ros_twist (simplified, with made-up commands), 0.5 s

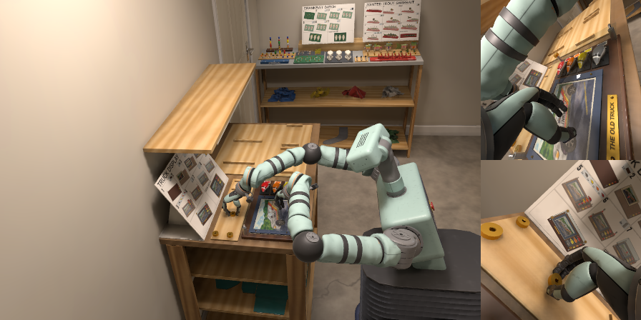R 752 -23 22, 0 0 -100, 100 0 0, 20, tips 13 22 105, 20 53 106, 5 55 106. L 530 -14 68, 0 0 -100, -77 64 0, 30, tips 13 -18 105, 20 -60 106, 5 -61 106. Base. Camera 347 1222 1085, 23 -82 -53, -97 -21 -10

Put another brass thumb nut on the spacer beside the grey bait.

right_twist: {linear: {x: -0.004, y: -0.004, z: 0.043}, angular: {x: 0.00, y: 0.00, z: 0.00}}
right_gripper: {position: 0.002}
right_thumb: {thumb_x: 0.001, thumb_y: 0.025, thumb_z: -0.006}
right_index: {index_x: -0.002, index_y: -0.012, index_z: -0.005}
right_middle: {middle_x: 0.000, middle_y: -0.012, middle_z: -0.005}
left_twist: {linear: {x: 0.000, y: 0.000, z: 0.000}, angular: {x: 0.00, y: 0.00, z: 0.00}}
left_gripper: {position: 0.030}
left_thumb: {thumb_x: 0.000, thumb_y: 0.000, thumb_z: 0.000}
left_index: {index_x: 0.000, index_y: 0.000, index_z: 0.000}
left_middle: {middle_x: 0.000, middle_y: 0.000, middle_z: 0.000}
cmd_vel: {linear: {x: 0.000, y: 0.000}, angular: {z: 0.000}}
